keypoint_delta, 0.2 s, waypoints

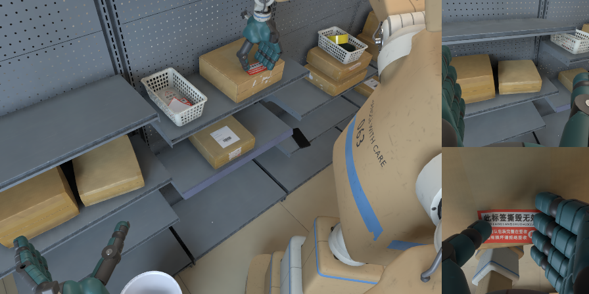R 152 688 1041, 0 100 0, 86 -1 51, 57, tips 0 -47 179, 43 36 183, 14 36 183, -14 36 183, -43 36 183. L -296 638 272, -30 12 95, 95 -3 30, 156, tips 0 97 180, 43 -93 183, 14 -93 183, -14 -93 183, -43 -93 183. Camera 1174, 1 76 65, 100 -2 0

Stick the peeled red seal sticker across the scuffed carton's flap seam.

R500501505514499498488502483t500508499i500495499m500495499r500495499l500495499 L500500500
